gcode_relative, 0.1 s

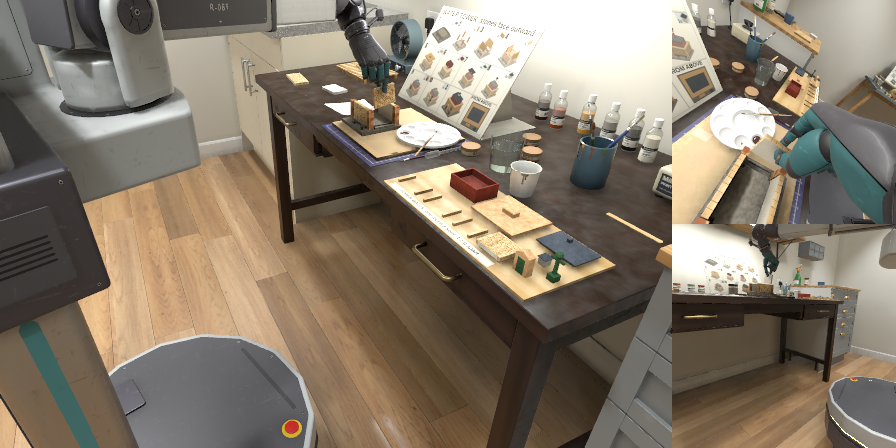R 725 104 892, 17 -7 -98, -28 -96 2, 0, tips 15 43 121, 16 62 122, 7 33 70, -8 29 64, -17 31 57. Base. Camera -150 -777 1267, 53 65 -54, 77 -64 -2

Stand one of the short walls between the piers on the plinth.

G91 G1 X0.4 Y0.4 Z-2.6
